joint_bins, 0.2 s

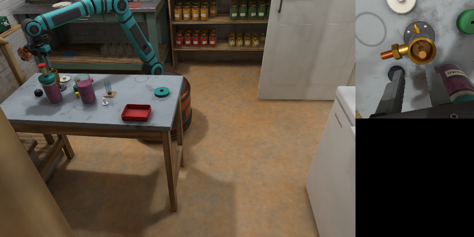R joints 42 16 78 0 86 -35, 629 -510 975, 0 0 -100, 13 99 0, 30. Base. Camera 2002 437 1674, -78 -10 -62, -9 99 -6

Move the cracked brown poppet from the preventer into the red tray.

128 125 139 128 120 128 70 128 128 128
